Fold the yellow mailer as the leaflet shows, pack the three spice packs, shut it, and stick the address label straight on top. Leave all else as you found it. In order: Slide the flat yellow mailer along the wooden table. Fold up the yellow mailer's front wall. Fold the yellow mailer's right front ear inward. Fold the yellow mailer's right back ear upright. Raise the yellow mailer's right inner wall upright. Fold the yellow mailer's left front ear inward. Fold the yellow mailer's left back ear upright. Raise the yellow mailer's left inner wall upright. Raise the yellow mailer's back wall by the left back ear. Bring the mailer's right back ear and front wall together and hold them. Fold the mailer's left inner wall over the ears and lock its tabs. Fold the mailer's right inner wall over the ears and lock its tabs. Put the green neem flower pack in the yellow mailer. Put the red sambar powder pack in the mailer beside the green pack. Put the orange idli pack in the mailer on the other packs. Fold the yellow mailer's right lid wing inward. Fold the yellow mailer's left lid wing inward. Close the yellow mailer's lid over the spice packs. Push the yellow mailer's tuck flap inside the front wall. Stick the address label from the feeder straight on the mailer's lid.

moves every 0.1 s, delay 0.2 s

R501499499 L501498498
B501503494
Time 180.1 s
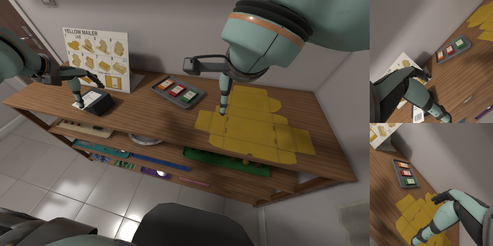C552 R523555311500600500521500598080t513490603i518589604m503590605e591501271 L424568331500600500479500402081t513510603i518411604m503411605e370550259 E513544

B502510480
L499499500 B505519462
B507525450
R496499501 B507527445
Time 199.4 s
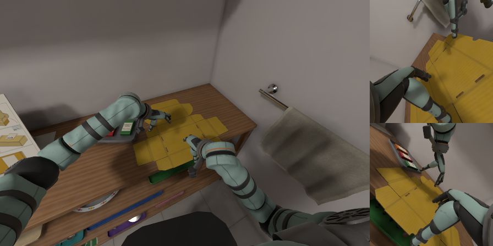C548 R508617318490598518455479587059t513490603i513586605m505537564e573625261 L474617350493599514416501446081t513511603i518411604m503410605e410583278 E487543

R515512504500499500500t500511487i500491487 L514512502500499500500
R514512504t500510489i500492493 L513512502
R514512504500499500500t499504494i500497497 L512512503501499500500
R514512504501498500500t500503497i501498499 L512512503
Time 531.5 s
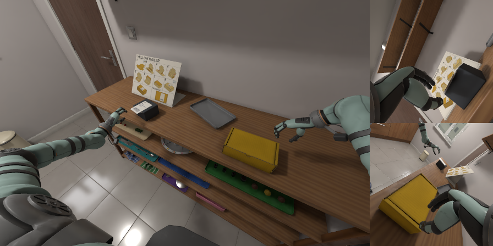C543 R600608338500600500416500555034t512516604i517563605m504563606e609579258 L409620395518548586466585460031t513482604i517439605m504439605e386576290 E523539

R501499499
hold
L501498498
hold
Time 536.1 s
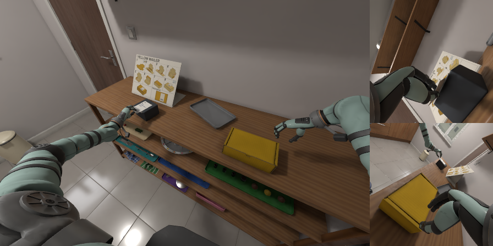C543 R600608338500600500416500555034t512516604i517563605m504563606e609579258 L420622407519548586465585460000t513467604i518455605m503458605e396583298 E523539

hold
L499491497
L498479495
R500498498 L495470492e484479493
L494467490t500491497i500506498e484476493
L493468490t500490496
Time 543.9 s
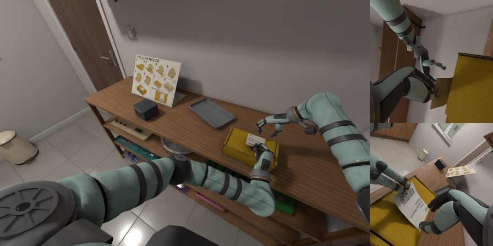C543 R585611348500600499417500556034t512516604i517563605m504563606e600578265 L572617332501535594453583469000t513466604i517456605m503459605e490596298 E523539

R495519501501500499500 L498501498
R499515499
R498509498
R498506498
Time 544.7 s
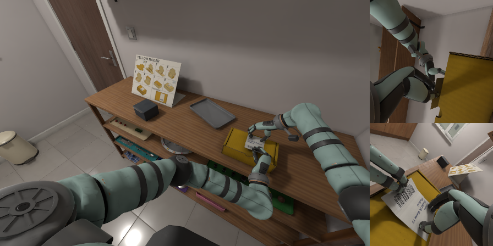C543 R581622350500600500417500556034t512516604i517563605m504562605e595582267 L572620331501536593453583469000t513466604i517455605m503459605e491596297 E523539

Rt501500500m500502500
Lt499495498i500504499m500503498
Lt500498500i500501500m500501500
Rm499502501 Lt500501500i500499500m500499500
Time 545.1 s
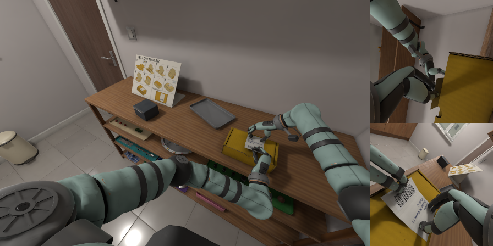C543 R581622350500600500417500556034t513516604i518563605m504562605e594582267 L572620331501536593453583469000t513466604i517456605m503459605e491596297 E523539

Rt500499501 Lt500501500i500498500m500498500
Ri500501501 Lt500502500i500498500m500498500
Lt500503500i500497500m500497500
Lt500507500i500494500m500493500
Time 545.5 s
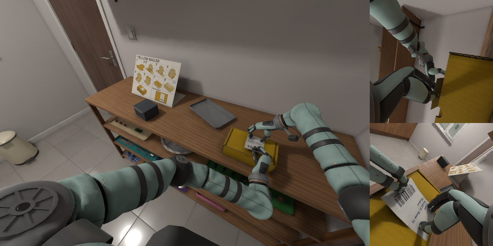C543 R581622350500600500417500556034t512516604i518563605m503563605e594582268 L572620331501536593453583469000t513467604i517454605m503458605e491596297 E523539

Rt501499500i500501500 Lt499508500m500490500
Rm500502501 Lt498508500i501496500
Lt498507500
Lt497506500
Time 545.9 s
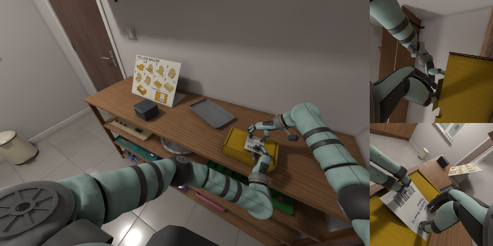C543 R581622350500600500417500556034t512516605i518563606m503563605e594582268 L572620331501536593453583469011t514473604i517449605m503450605e491596297 E523539

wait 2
Rt501498500 Lt497504501
hold
Rm501503501 Lt497503501
Ri499501499
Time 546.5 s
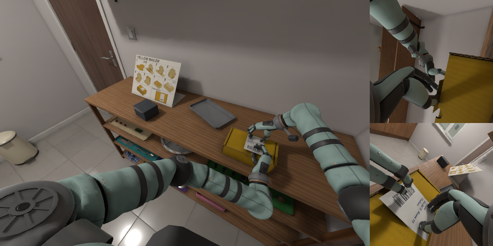C543 R581622350500600501417500556035t513516605i518563606m503563605e594582268 L572620331501536593453583469017t513476604i518447605m503447605e491596297 E523539

L496499497t498501500
Rt499499500 L494498493t499500500
Ri500499500 L494498490
Rt498499500 L493497489t501498500
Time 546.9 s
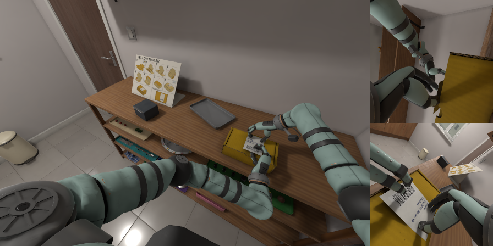C543 R581622350500600501417500556036t515515605i517564605m504563605e594582267 L571620331501536593453582469018t512477605i518447605m503447605e491596297 E523539

Rt498501500i501500501m499502501 L488495480t501497500
Rt499507499i500498500m500499500 L483492472
Rt499512498i500494499m500497499 L480489469t501498500e488510500
Rm500496499 L481489470e489511497
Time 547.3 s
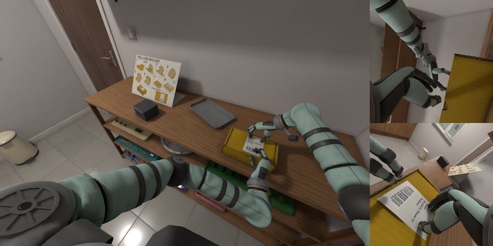C543 R581622350500600501417500556036t514515604i517564605m504563605e594582267 L568619324501536593453582469016t511476605i518447605m503447605e488598298 E523539

Rt500505499i500497500m500497500 L488493481e493508496
Rt500499501m500500501
Rt500496501i500501501
Rt500491501i500506501m500503501
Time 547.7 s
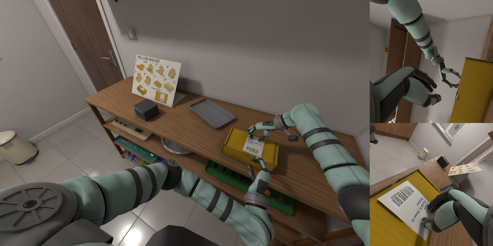C543 R581623350500600500417500556022t513525603i517559604m504560604e594582268 L561615313502536593453582469015t512474605i518447605m503447605e484603297 E523539

Rt500490501m500504501
Rt499490501i501507501
Rt499492501i501506501m499504502
Ri501506501
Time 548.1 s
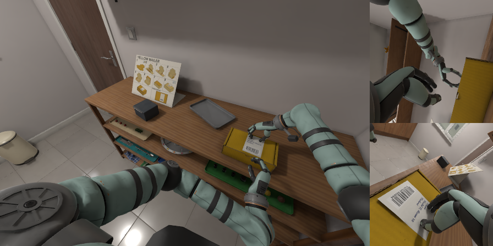C543 R581623350500600501417500556029t513519604i517560605m504561604e594582268 L561616313501536593453582469015t512474605i518447605m503447605e484603297 E523539

Ri500505500
Rm500504501
L499499500
Rt500499500i500498500
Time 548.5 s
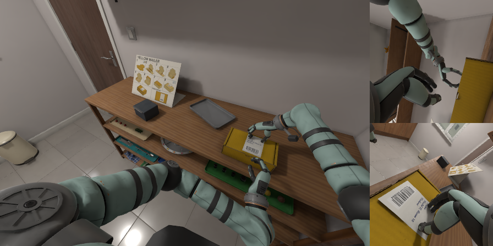C543 R581622351500600501417500556038t512513605i518565606m503562605e594582268 L561616313501536593453583469015t512474605i518447605m503447605e484603297 E523539

R498498496t500500499i500497500m500505501
R495493491t500501500i500496500
R491490485t500502500 L499499499
R488493480t500503500m500498500
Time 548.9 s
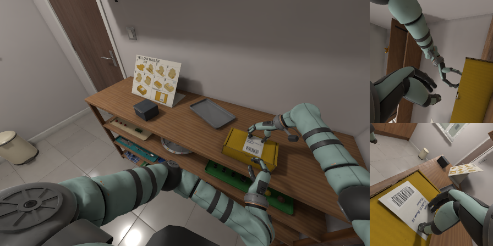C543 R581622350500600500417500556040t512512605i518565605m503564605e595583267 L561616313501536593453582469015t512474605i518447605m503447605e484603296 E523539

R490499482
R494503490m500497499
R497505496
R497506498
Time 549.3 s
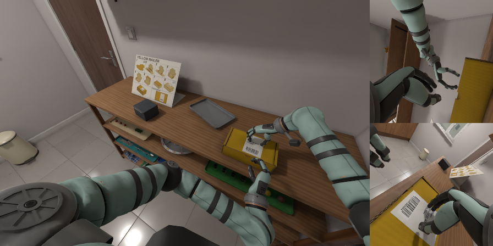C543 R577620343501600501417500556037t513515604i518563605m503565606e599588260 L561616312501536593453582469015t512474605i518447605m503447605e483603296 E523539

R496501495
R493492489
R490489484
R489493481e504510488
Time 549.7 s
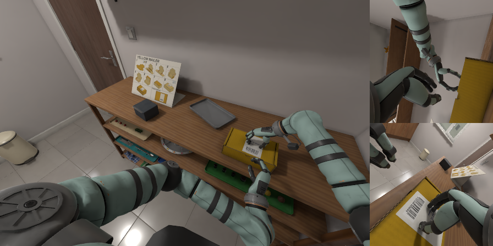C543 R576623341500600500417500556035t513515604i518563605m503563605e600590259 L561616312501536593453582469015t512474605i518447605m503447605e483603296 E523539

R490499484
R493503492
R497506497
R498506498
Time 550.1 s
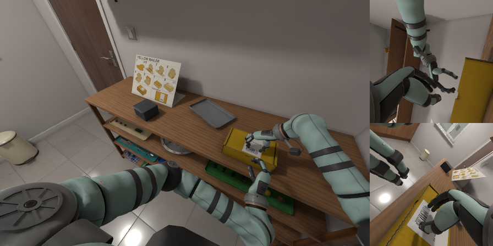C543 R572620334501600501417500556035t513515604i518563605m503563605e602594254 L561616313501536593453582469015t512474605i518447605m503447605e483603296 E523539

R498504498
R498501498
hold
Rm500500501
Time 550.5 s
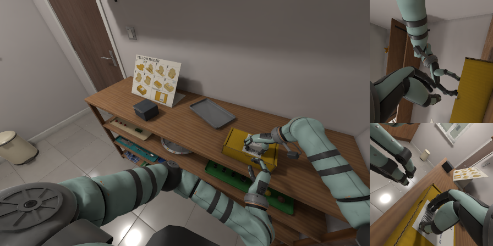C543 R571623333500600500417500556035t513515604i518563605m503563605e602595252 L561616313501536593453582469015t512474605i518447605m503447605e483603296 E523539

Ri500501500
R500490499t500494500i500507500m500507501 L494494503t500506500i500494500m500494500
R503472498t500491500i500510500m500512500 L485487508t500511500i500488500m500489500
R512463498i500508500m500509500 L478483511t500516500i500484501m500484500
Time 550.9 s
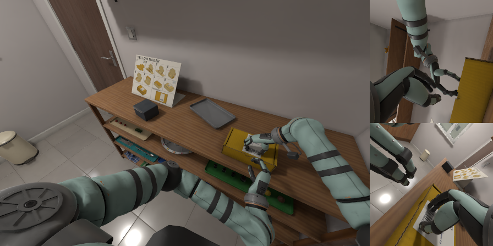C543 R571623333500600500417500556035t513515604i518563605m503563605e602595252 L561615313501536593453582469015t512475605i518447605m503447605e484603296 E523539

R525466500m500503500 L476482512t500514500i500486500m501486500
R535472501i500501500 L477482512e480494517
R540477502m500499500 L477482512m500496500e479495516
R541479502 L478482512e476502509
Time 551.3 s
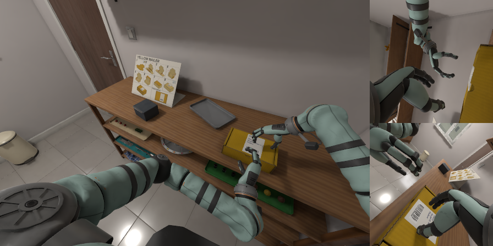C543 R580609333500600500417500556053t512507604i518572605m503573606e607588253 L552609318501536593453582469047t512490605i518430605m503430605e475603302 E523539

R540479502 L478482512e475502507
R530483501 L482486509
R512491500 L491493504
hold
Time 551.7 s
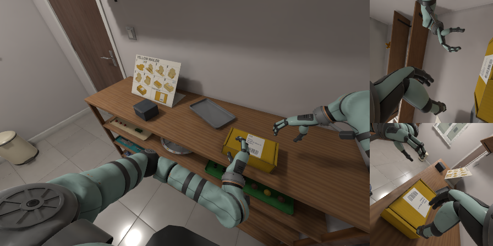C543 R598600334500600500417500556053t512506604i518572605m503572606e611579254 L542601323501536593453582469052t512493605i518428605m503428605e464602307 E523539

hold
L499499499
hold
hold
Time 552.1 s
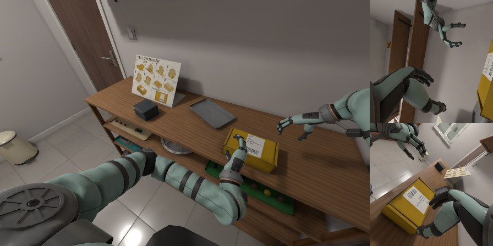C543 R599599335500600500417500556053t512506604i518572605m503572606e612576255 L541601324501536593453582469052t512493605i518428605m503428605e462602308 E523539

R498499500 L498498499
hold
hold
hold
hold
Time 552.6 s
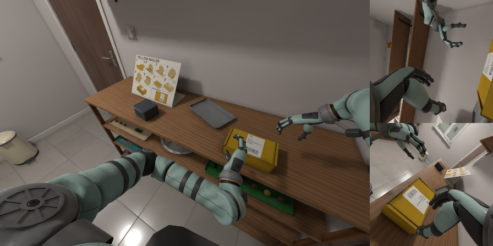C543 R599600335500600500417500556053t512506604i518572605m503572606e612576255 L541601324501536593453582469052t512493605i518428605m503428605e462602308 E523539

hold
hold
hold
hold
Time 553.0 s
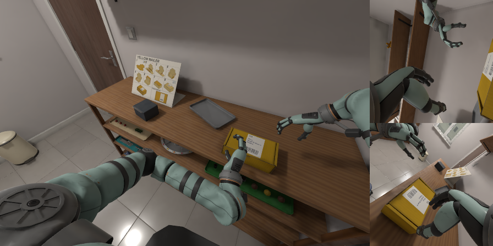C543 R599600335500600500417500556053t512506604i518572605m503572606e612576255 L541601324501536593453582469052t512493605i518428605m503428605e462602308 E523539

hold
hold
hold
hold
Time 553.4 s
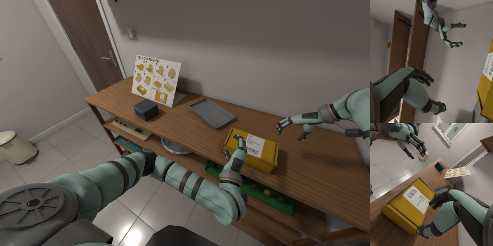C543 R599600335500600500417500556053t512506604i518572605m503572606e612576255 L541601324501536593453582469052t512493605i518428605m503428605e462602308 E523539

done
